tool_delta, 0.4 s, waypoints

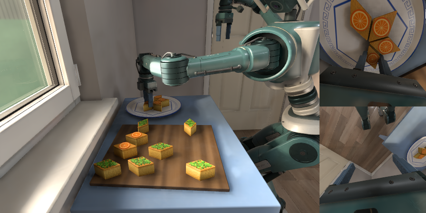R 338 95 1111, 0 100 0, -64 0 -77, 110. L -72 363 883, -1 100 1, 49 1 -87, 33. Base. Camera 1163, -2 40 92, 100 5 0

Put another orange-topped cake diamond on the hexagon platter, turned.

R500500500 L501501503500501500513
